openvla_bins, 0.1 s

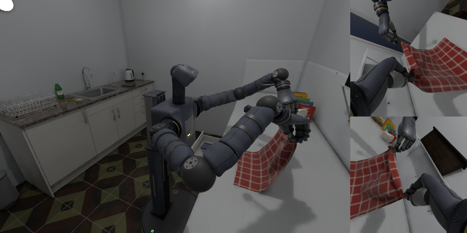R 453 88 611, 39 87 29, 81 -47 34, 0, tips 9 47 122, 20 50 126, 5 53 128, -12 47 121, -28 48 110. L 560 0 805, 30 92 25, 41 -37 83, 0, tips 11 -50 122, 19 -46 124, 3 -55 129, -13 -47 122, -28 -49 110. Base. Camera 1525, -1 -91 -41

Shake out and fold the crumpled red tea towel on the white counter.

135 135 128 127 127 130 0 128 128 128 128 128 128 128 128 128 128 128 128 128 128 128 135 134 127 128 128 128 0 128 128 128 128 128 128 128 128 128 128 128 128 128 128 128 128 128 128
